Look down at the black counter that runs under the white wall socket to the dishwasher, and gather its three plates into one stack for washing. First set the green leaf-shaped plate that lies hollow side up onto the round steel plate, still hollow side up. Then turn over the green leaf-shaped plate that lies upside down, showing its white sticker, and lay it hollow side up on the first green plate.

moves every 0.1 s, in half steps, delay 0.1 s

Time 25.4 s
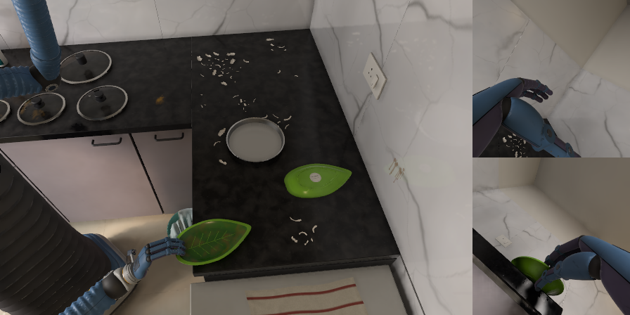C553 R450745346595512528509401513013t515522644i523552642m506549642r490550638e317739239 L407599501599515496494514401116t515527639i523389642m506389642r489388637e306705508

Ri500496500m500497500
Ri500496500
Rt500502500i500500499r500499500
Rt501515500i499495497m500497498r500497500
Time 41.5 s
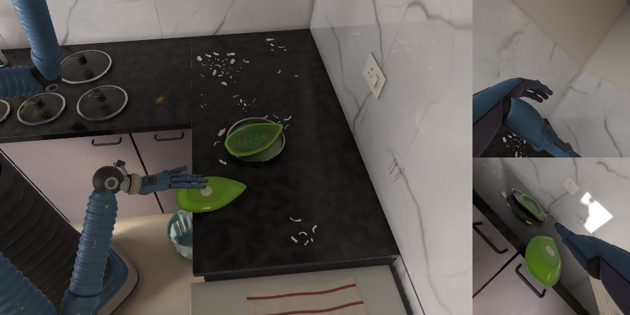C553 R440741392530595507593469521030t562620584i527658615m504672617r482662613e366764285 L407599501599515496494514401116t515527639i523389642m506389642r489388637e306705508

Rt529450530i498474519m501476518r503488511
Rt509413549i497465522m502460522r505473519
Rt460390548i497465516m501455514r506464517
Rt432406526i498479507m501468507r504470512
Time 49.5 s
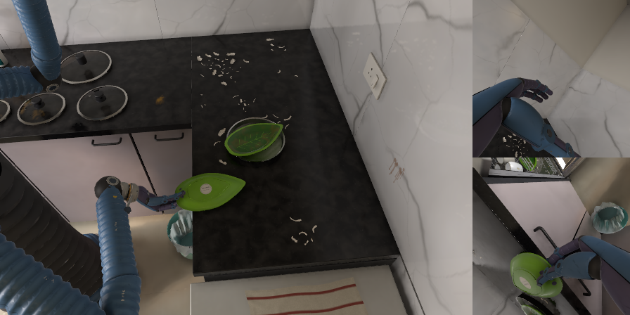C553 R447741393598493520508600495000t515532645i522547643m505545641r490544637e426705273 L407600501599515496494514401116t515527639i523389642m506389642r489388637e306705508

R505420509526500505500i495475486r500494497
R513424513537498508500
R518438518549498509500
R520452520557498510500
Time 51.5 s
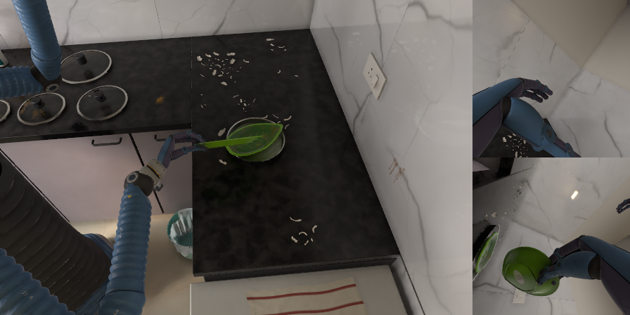C553 R469709420595514526483451586000t516531644i522546643m506545641r489544638e420704263 L407600501599515496494514401116t515527639i523389642m506389642r489388637e306705508

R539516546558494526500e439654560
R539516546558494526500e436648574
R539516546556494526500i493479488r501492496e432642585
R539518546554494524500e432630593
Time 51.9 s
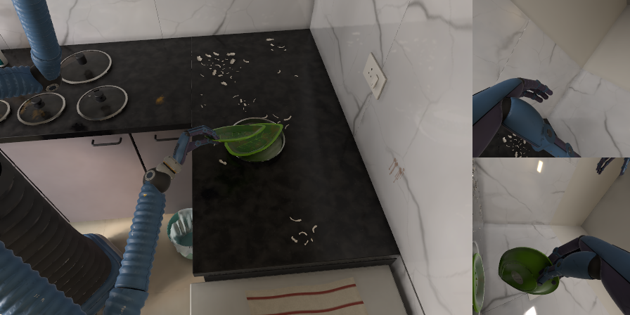C553 R478714431590520538495418558000t515531644i524545643m506545641r489545638e407734277 L407599501599515496494514401116t515527639i523389642m506389642r489388637e306705508

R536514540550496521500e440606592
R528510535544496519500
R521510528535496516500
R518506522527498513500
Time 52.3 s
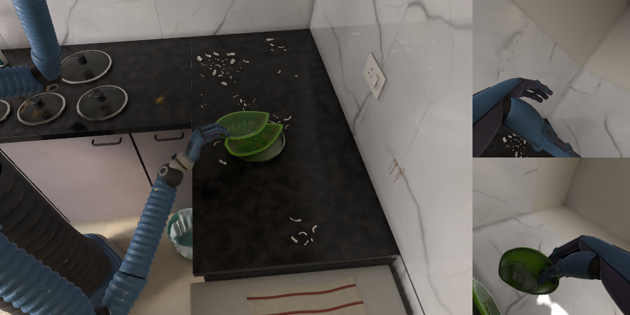C553 R485717439586521547507405529000t515531644i524545643m506545641r490545638e396753294 L407600501599515496494514401116t515527639i523389642m506389642r489388637e306705508

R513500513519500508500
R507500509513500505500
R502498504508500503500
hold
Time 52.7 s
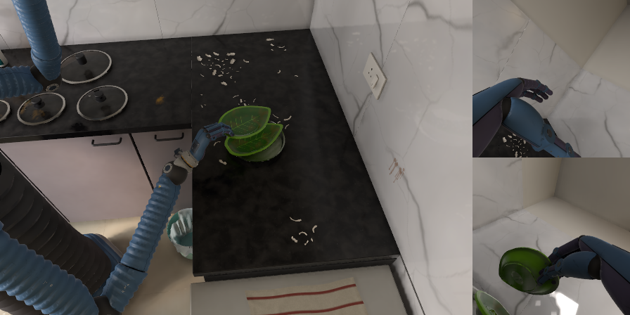C553 R488719442584520550512403519000t515531644i524545643m506545641r490545638e393757300 L407599501599515496494514401116t515527639i523389642m506389642r489388637e306705508

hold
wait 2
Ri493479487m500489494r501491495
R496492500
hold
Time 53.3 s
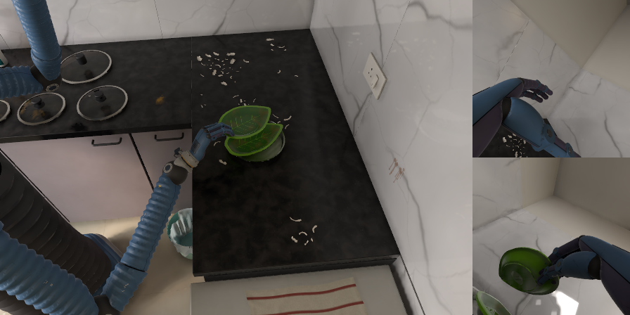C553 R488719442585520549512403519000t515531644i524545643m507545642r490545638e393757300 L407599501599515496494514401116t515527639i523389642m506389642r489388637e306705508

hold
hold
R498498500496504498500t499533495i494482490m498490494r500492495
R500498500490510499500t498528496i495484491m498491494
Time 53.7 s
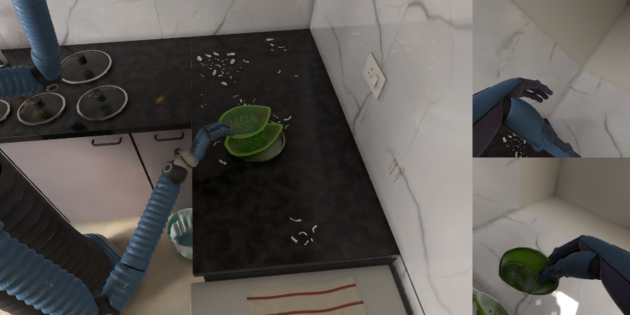C553 R487718442585520549512403519000t516531644i524545643m508545642r490545638e393757301 L407599501599515496494514401116t515527639i523389642m506389642r489388637e306705508

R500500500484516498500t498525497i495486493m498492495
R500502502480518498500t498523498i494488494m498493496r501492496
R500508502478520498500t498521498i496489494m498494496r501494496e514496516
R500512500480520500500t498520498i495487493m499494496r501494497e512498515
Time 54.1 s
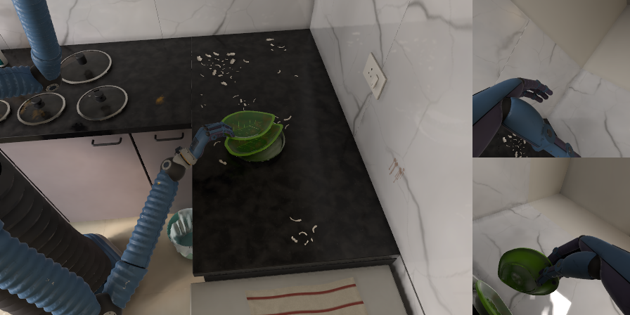C553 R489720441590525536514406530000t515530644i523545643m506545641r490545638e395756303 L407599501599515496494514401116t515527639i523389642m506389642r489388637e306705508

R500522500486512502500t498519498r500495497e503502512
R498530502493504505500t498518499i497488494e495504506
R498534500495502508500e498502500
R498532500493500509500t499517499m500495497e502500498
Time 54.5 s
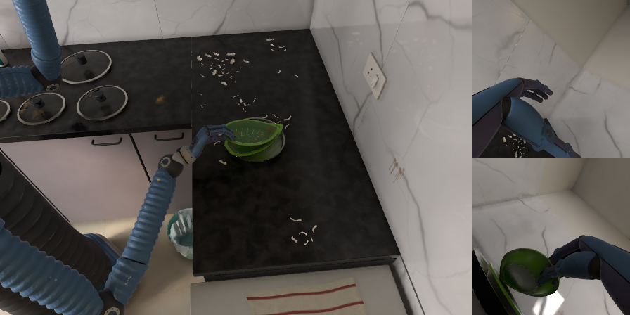C553 R489726441592530527519409537000t515529644i523545643m506544641r489544637e395757304 L407599501599515496494514401116t515527639i523389642m506389642r489388637e306705508

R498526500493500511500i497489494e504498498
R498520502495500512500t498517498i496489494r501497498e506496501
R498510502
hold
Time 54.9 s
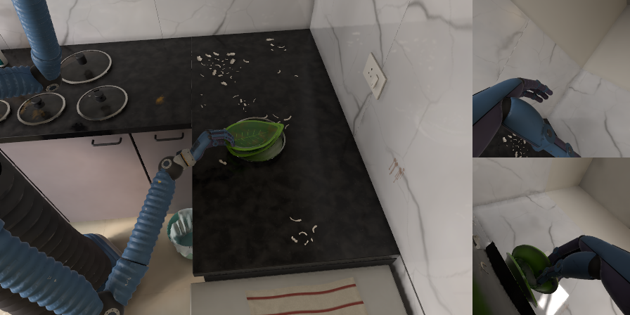C553 R489733441589537525525412540001t516530645i523548644m506545641r490542636e395756303 L407599501599515496494514401116t515527639i523389642m506389642r489388637e306705508

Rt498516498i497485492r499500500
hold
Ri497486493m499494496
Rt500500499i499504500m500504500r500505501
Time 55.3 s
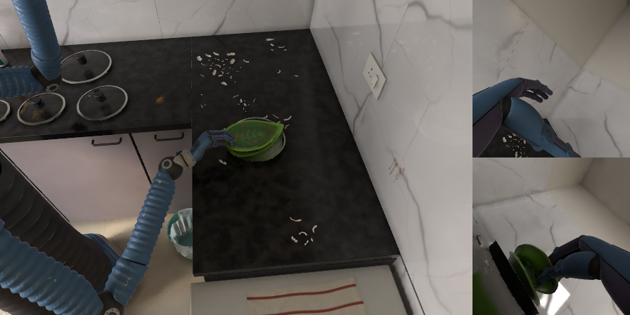C553 R489733441589537525525412540002t516530645i524548644m506545641r489543636e395756303 L407599501599515496494514401116t515527639i523389642m506389642r489388637e306705508

Rr501504500
Ri499504500m500504500r501504500
Ri499504500m500504499r500504500
Ri499504499m500504499r500505500
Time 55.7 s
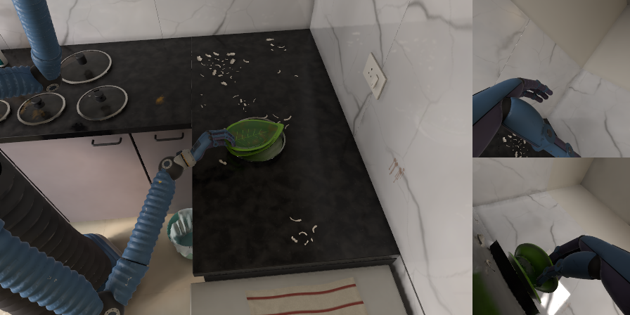C553 R489733441589538525525412541007t516530644i523554644m506550641r490547636e396756303 L407600501599515496494514401116t515527639i523389642m506389642r489388637e306705508

Ri499504499m500504499r499505501
Ri501504500m500505500r499506501
Rt500499500i502506501m501505501r499506502
Ri502506501m501506501r500506501
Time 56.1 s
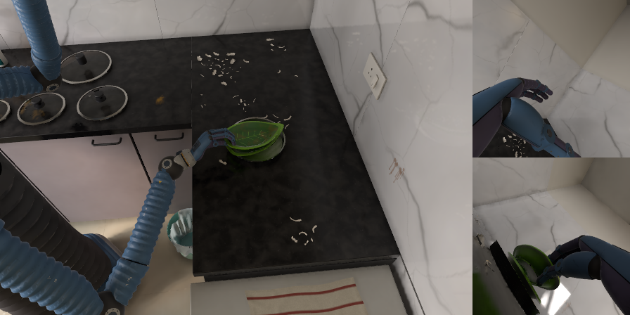C553 R489733441589538525526412541012t516530644i523559643m506556641r489555637e396756303 L407599501599515496494514401116t515527639i523389642m506389642r489388637e306705508

Ri501506501m501506501r500506501
Ri501505501m500506501r500506501
Rm500504501r499506501
hold
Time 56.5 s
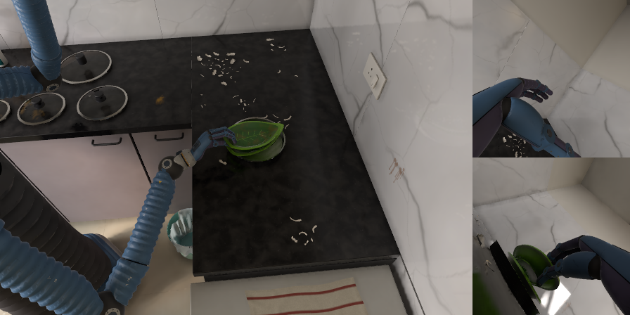C553 R489733441589538525526412541020t516529644i524566645m507563642r489562639e396756303 L407599501599515496494514401116t515527639i523389642m506389642r489388637e306705508

R496496500t500501500m500501500
R488494495r500501500
R479494490
R475494487
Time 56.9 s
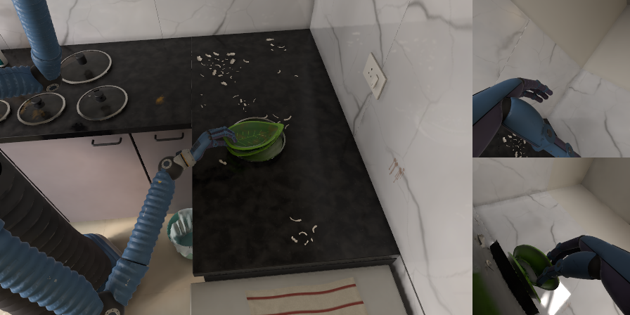C553 R488733440589538525526412541021t516530644i525567645m507565642r488566639e395756302 L407600501599515496494514401116t515527639i523389642m506389642r489388637e306705508

R473498487
R473502487
R475506487
R471504487e488502483
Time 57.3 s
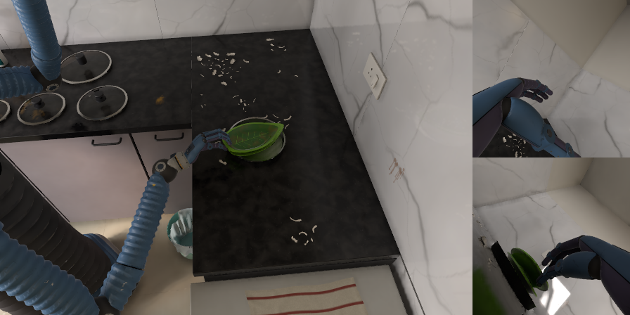C553 R483734437589538525526412541021t516530644i525567645m507565642r488566639e391757298 L407599501599515496494514401116t515527639i523389642m506389642r489388637e306705508

R464498484
R460486480i499502499m499502500r501502499
R462470478500500502500i499503499m499503500r501503499
R473446471503502508500m499503500r501503499e511482475
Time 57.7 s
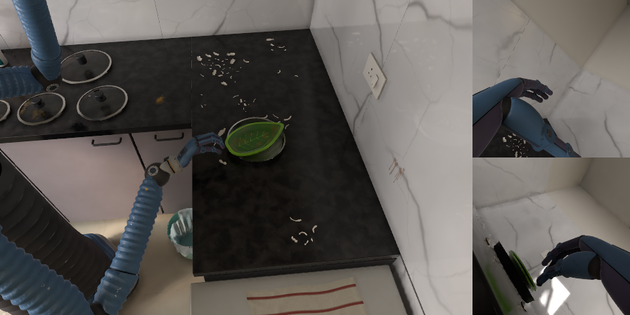C553 R476733434589538525526413541022t516530644i524568644m507566642r489567639e389757293 L407599501599515496494514401116t515527639i523389642m506389642r489388637e306705508

R484428460506502517500i499501499m500502500e523472470
R498418445511502527500r500501499e534462465
R507418436516504536500i500499499m500501500e538456462
R508424441516504534500e538456466
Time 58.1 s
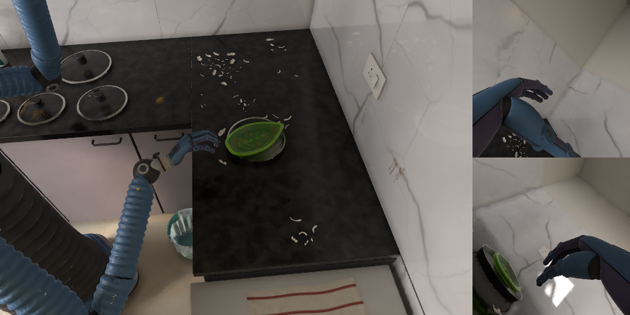C553 R474719424582550527540415535024t516530644i523570643m506569642r489569638e395749286 L407600501599515496494514401116t515527639i523389642m506389642r489388637e306705508

R507434451513504530500
R504452462510502523500
R501464474506502515500
R500480486
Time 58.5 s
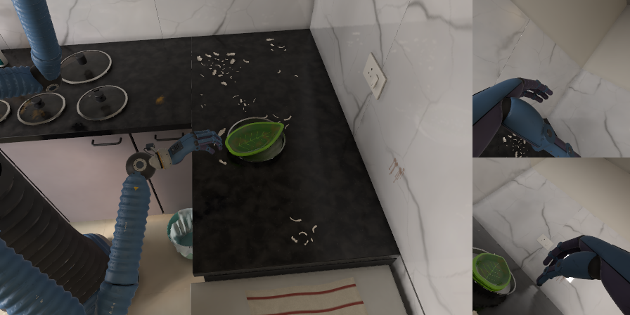C553 R475708414571563531557423527024t516530644i523569643m506569642r489569637e401743281 L407599501599515496494514401116t515527639i523389642m506389642r489388637e306705508

R498488496500500502500
R498494500500500500500
hold
Rt500499500
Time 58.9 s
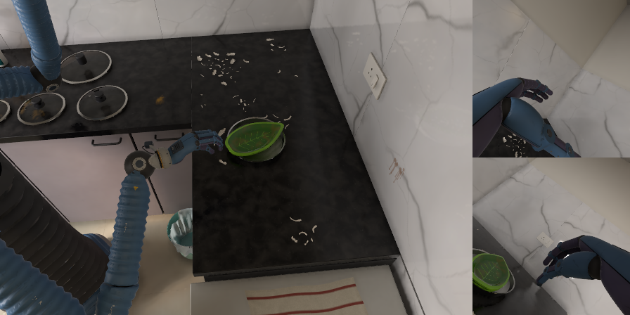C553 R475707413570564531559424526024t516530644i523569643m506569642r489569637e401742281 L407600501599515496494514401116t515527639i523389642m506389642r489388637e306705508

Rt499495500
Rt499491500m500501500r500501500
Rt499489500i500504500m500504500r500505500
Rt500488500i500507500m500508500r500508500
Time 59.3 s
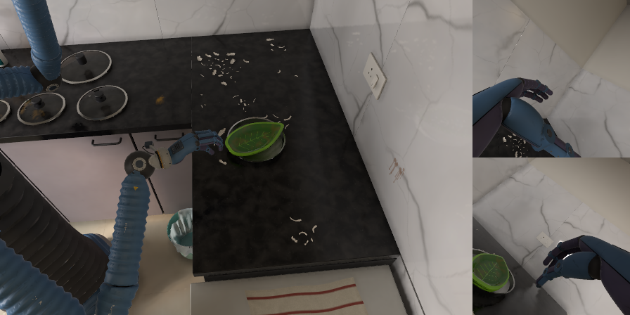C553 R475707413570564531559423526030t515524644i523569643m506570642r489570637e401742281 L407599501599515496494514401116t515527639i523389642m506389642r489388637e306705508

Rt500488500i500510500m500510500r500510500
Rt500488500i500510500m500510500r500510500
Rt500488499i500510500m500510500r500510500
Rt500489499i500510500m500510500r500511500
